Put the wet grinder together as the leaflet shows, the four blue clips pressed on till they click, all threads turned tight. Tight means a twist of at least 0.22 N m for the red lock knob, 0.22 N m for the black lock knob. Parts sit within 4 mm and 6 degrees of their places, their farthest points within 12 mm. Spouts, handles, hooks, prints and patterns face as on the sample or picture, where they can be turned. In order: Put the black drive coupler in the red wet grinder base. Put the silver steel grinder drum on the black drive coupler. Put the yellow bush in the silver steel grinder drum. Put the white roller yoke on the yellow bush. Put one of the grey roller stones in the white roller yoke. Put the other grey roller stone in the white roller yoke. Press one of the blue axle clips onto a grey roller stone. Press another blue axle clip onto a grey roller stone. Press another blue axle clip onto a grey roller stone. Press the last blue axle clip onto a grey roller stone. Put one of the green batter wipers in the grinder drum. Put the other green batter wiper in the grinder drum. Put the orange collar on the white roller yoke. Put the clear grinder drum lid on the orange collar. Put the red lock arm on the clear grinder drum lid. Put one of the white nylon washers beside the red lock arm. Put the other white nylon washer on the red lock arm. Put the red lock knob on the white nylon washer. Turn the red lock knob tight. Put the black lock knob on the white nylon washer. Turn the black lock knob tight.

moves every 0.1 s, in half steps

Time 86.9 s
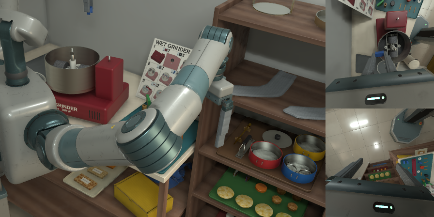C532 R538660474500600500441500581128e500614401 L429650676500600501478501403030e355613652

L465624434e425566527
L465624432497502499500
L465624434497504499500
L467626433
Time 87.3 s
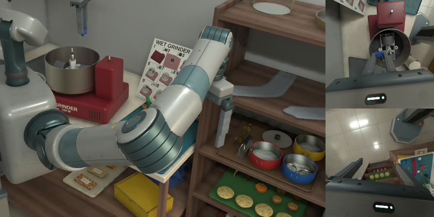C532 R538660474500600500441500581128e500614401 L423671665500600501476501403030e343624656

L469620437e459586528
L471608443498502501500e466582525
L475586454e475564518
L481562466e482540509
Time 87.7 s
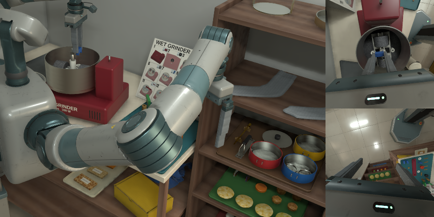C532 R538660474500600500441500581128e500614401 L419689656500600500475500403030e336637660

L487538477499502498500e491522503
hold
L498506494
L499500498500500500500
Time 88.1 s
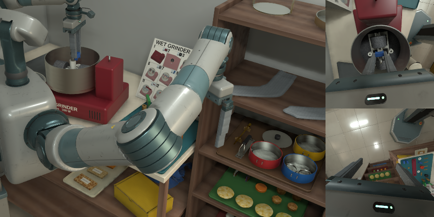C532 R538660474500600500441500581128e500614401 L418693654500600500474500403030e334640660

L499500498
hold
L497502499
L499518496499500496500
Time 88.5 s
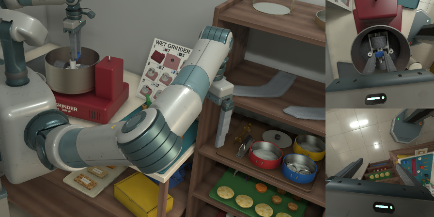C532 R538660474500600500441500581128e500614401 L418693654500600500474500403030e335640660

L499536496497500492500
L499554496
L499560498
L499554498
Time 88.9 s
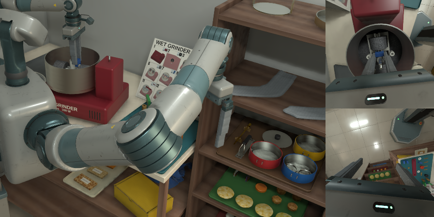C532 R538660474500600500441500581128e500614401 L418702654503600499474500403030e332645661

L501544497
L499534498
L499530498e500522506
L497530499
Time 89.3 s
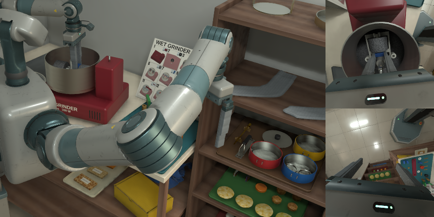C532 R538660474500600500441500581128e500614401 L419707654504600499474500403030e332648662

L497534499
L497534499
hold
L497522499
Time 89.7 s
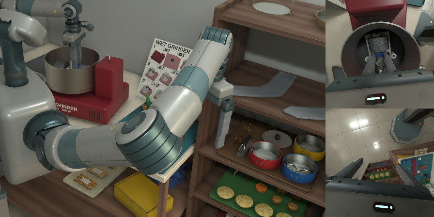C532 R538660474500600500441500581128e500614401 L419707654504600500474501403030e332649662

L497512499
L497502499
L497494497
L497492497
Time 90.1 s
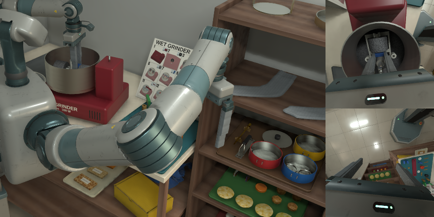C532 R538660474500600500441500581128e500614401 L418707654503600499474500403030e332649662

L497492497
hold
hold
hold
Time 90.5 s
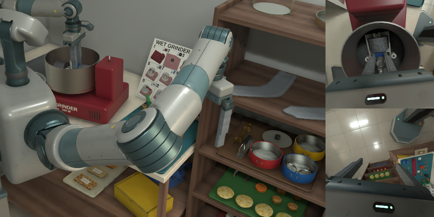C532 R538660474500600500441500581128e500614401 L418707654504600499474500403030e332650662

L497496497500500500510
L497492497500500500507
L497460499
L499426498e509466495
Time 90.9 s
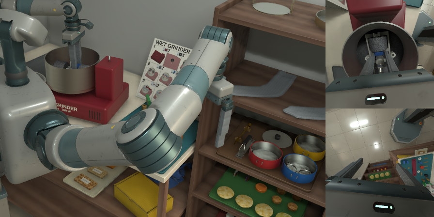C532 R538660474500600500441500581128e500614401 L418704654504600499474500403037e332649662

L503396497e516450492
L510390486e524440491
L532406459500502500500e547432494
L556432431501504502500e570420494
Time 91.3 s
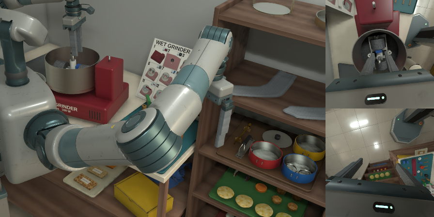C532 R537660474500600500441500581128e500614401 L421687651504600499474500403037e335641661

L575456409501506502500e589416493
L587470398501508502500e600416489
L589480393500508500500e605420485
L589488393498508501509e610426481
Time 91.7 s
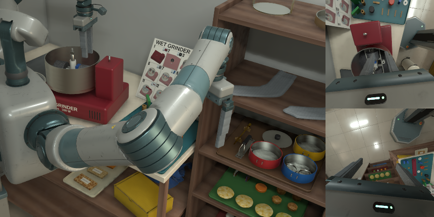C532 R538660474500600500441500581128e500614401 L435682634502600500470501405037e351626659

L588498391498508501500e613434478
L587508394e618442474
L588520396499506498500e620452473
L587532398499508498500e623462470
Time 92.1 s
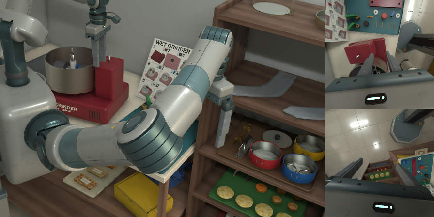C532 R538660474500600500441500581128e500614401 L450684617502600500466500406046e370616655

L585544399499508498500e627472469
L582552402499508498500e628482466
L580560405497508499500e629490464
L579564407497508499500
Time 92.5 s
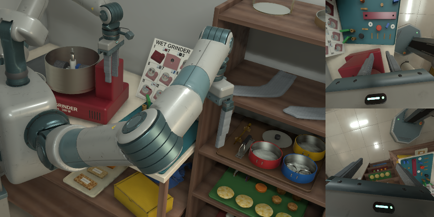C532 R538660474500600500441500581128e500614401 L464692601501600500462500408046e391611649

L577568408499508498500
L577568408499508498500
L577570408499508498500
L577570408499508498500e625522440
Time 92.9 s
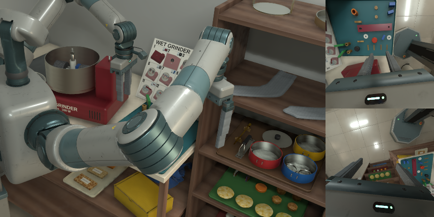C532 R538660474500600500441500581128e500614401 L477704585501600500458500409046e413612641

L576570411500508500500e623526434
L576568411500508500500e617530430
L576568411500508500500e615540429
L576568411499508498500e609544424
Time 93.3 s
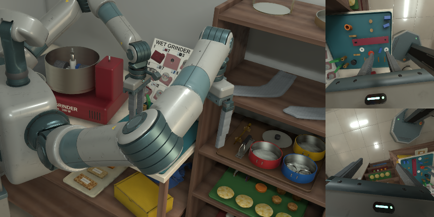C532 R538660474500600500441500581128e500614401 L491716570500600500454500411046e433617629

L575568409499508498500
L575568409499506498500
L577568408499506498500
L576568411499506498500
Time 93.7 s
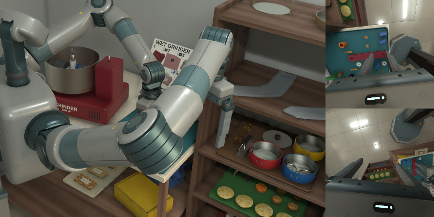C532 R538660474500600500441500581128e500614401 L504727555500600500450500413046e450625616

L568562418499508498500
L559554429
L547540447499506498500
L531528463
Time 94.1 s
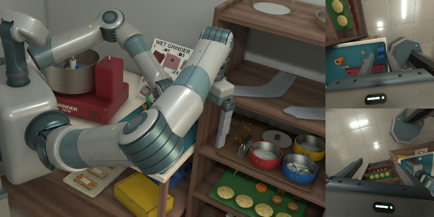C532 R538660474500600500441500581128e500614401 L514736544499600500447500415046e461635604

L516514479
hold
L501500497
hold
hold
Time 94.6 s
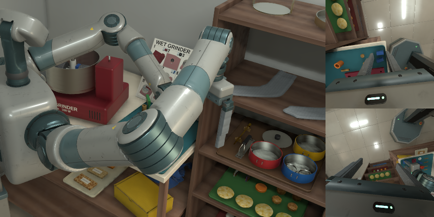C532 R538660474500600500441500581128e500614401 L515738542500600500447500415046e463637601

hold
L496506499
L496516499
L496528499
L498536501e511520490
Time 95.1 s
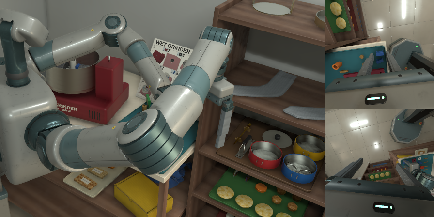C532 R538660474500600500441500581128e500614401 L515740542500600500447500415046e464638601

L498542501
L498542501
L497534499
L498524501
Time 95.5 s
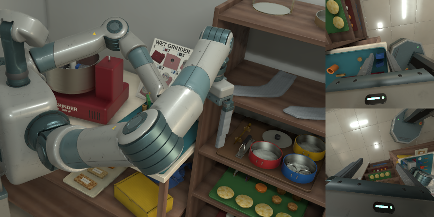C532 R538660474500600500441500581128e500614401 L515748541500600500447500415046e465642600

L498514501
hold
hold
L496498501500500500470
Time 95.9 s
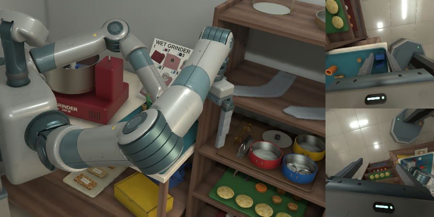C532 R538660474500600500441500581128e500614401 L515749542500600500447500415046e466643600

hold
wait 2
L497496499
L497486499
L497470499
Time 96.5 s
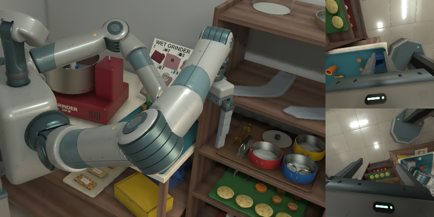C532 R538660474500600500441500581128e500614401 L515749542500600500447500415030e466643600

L498434501
L498410501
L498420501
hold
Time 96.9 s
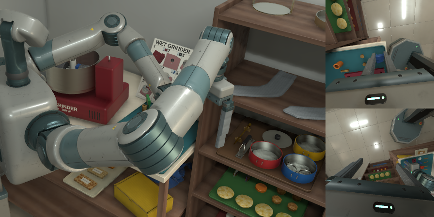C532 R538660474500600500441500581128e500614401 L515737542500600500447500415030e463636601

hold
L498496501
hold
hold
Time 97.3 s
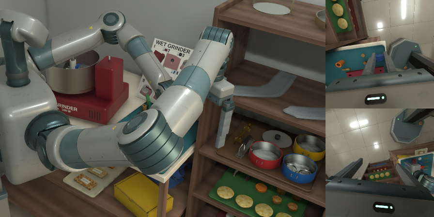C532 R538660474500600500441500581128e500614401 L515735542500600500447500415030e463636601

L470464517500498500500
L444428533500496500500
L423400547500494500500
L415392552500494500500e426416559
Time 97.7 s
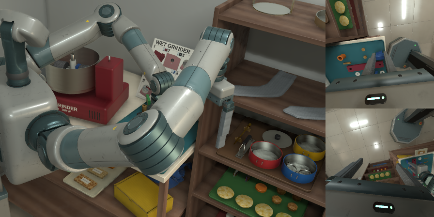C532 R538660474500600500441500581128e500614401 L509727546500600500448500414030e457628606

L415392552500494500500
L417392552501494502500
L416392550501494502500
L415392552501494502500
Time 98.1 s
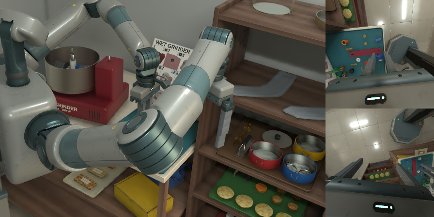C532 R538660474500600500441500581128e500614401 L496709554501600500451500413030e443615616

L412394555501494502500
L409400561501494502500
L406410568501492502500e393456556
L404420575501492502500e388466560
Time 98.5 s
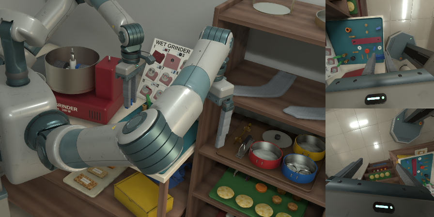C532 R538660474500600500441500581128e500614401 L481693564501600500454500411030e426606626

L400432583501492502500e383478564
L398446588501494502500e380492569
L396460595501494502500e377504570
L396474600499494503500e375516571
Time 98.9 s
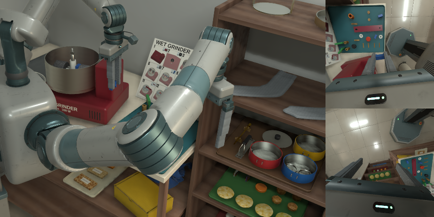C532 R538660474500600500441500581128e500614401 L466683578501600500458500409030e405603637

L397484603501492502500
L398494605501492502500
L398498605501494502500
L398500607501494502500e370556558
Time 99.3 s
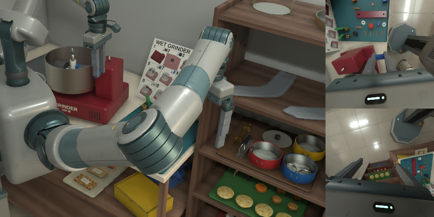C532 R538660474500600500441500581128e500614401 L449681595501600500462500408030e383609649

L398500607501494502500e367560550
L398498607501494502500e366566542
L398498607501494502500e368572535
L398500607501494502500
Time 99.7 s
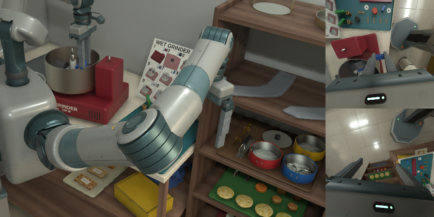C532 R538660474500600500441500581128e500614401 L433681612501600499465500406030e360620657

L400500606503492501500
L400500606503492501500
L403502608503492501500e392588507
L404504611501492502500e398588501
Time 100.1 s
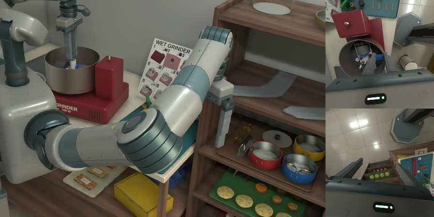C532 R538660474500600500441500581128e500614401 L417681630501600500469500405030e340635660

L414514614501492502500
L429526615501492502500
L467542601
L504552582503494503500
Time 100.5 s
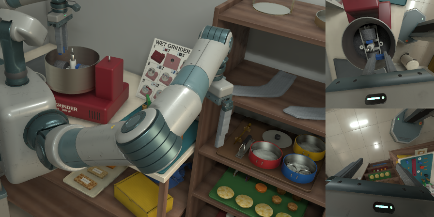C532 R537660474500600500441500581128e500614401 L405685648501600499473499404030e326649660

L525550557
L526538537
L516522520502498499500
hold
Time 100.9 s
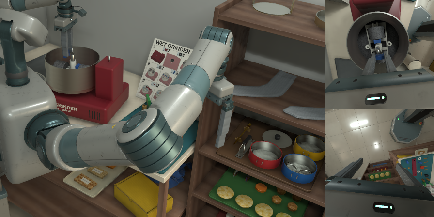C532 R538660474500600500441500581128e500614401 L409692656499600500474500403030e328651661

hold
hold
hold
hold
hold
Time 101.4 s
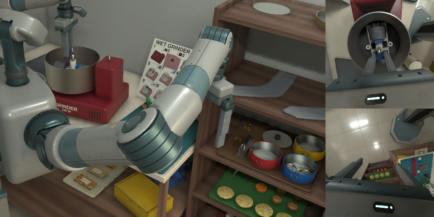C532 R538660474500600500441500581128e500614401 L409692656500600500475500403030e328651661

hold
L499498498
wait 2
L501516497501500504500
L501538497502502506500
L501556497503502508500e508508505
L501564497e499510503
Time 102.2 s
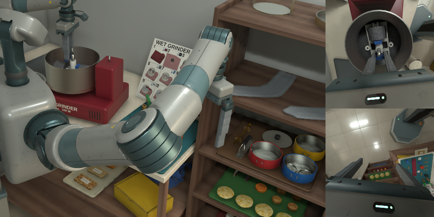C532 R538660474500600500441500581128e500614401 L410697656497600501474500403030e330652662

L499554498
L497544497
L495534498
L497530499
